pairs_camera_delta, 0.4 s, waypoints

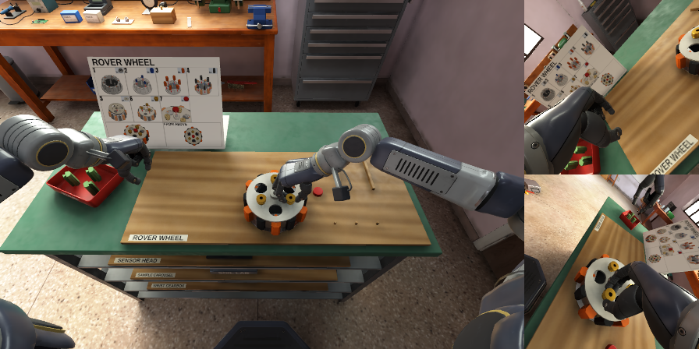R 76 62 636, 0 62 78, -98 -14 11, 18, tips 15 30 124, 23 63 125, 5 64 125, -10 40 59, -21 40 54. L -296 -4 591, 0 61 79, -26 76 -59, 17, tips 15 -25 124, 15 -69 126, 6 -43 74, -10 -40 66, -21 -39 59. Base. Head 0 52. Camera 637, 0 -61 -79

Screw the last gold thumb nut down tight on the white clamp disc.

R: position x=+0 y=+0 z=+0 rotation rx=-0.2 ry=+21.2 rz=+27.0 grip=-15 thumb thumb_x=+3 thumb_y=+21 thumb_z=-7 index index_x=-2 index_y=-10 index_z=-3 middle middle_x=+0 middle_y=-11 middle_z=-4 ring ring_x=+0 ring_y=+1 ring_z=-3 little little_x=+0 little_y=+1 little_z=-2 | L: position x=+0 y=+0 z=+0 grip=+1 thumb thumb_x=+0 thumb_y=+0 thumb_z=+0 index index_x=+0 index_y=+0 index_z=+0 middle middle_x=+0 middle_y=+0 middle_z=+0 ring ring_x=+0 ring_y=+0 ring_z=+0 little little_x=+0 little_y=+0 little_z=+1 | base forward=+0 left=+0 turn_left=+0.0 | head pan=+0.1 tilt=+0.0
